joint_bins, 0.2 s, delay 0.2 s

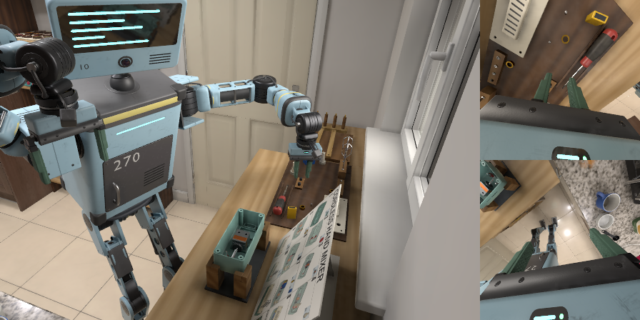R joints 11 138 34 111 143 -91 39, 328 -281 417, 0 0 -100, 0 -100 0, 110. L joints 113 68 -102 97 -88 85 -19, 465 431 118, 0 0 -100, -73 -68 0, 32. Torso joints 481. Base. Camera 945 -491 760, -56 66 -50, 76 65 2

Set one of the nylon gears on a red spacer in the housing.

128 128 128 128 128 128 128 255 125 131 128 121 127 126 122 74 128 128 128 128
